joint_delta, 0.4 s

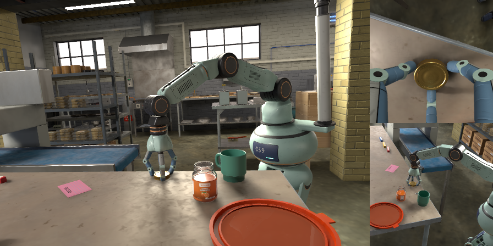R joints 2 59 53 1 61 -126, 658 -25 15, 0 1 -100, -55 84 1, 60, tips 0 -38 146, 33 19 146, -33 19 146. Torso joints 292. Camera 1075 708 334, -58 -80 -16, -80 60 -6

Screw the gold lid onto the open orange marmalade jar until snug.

R500500500500500500479t500526491i469482485m531482485
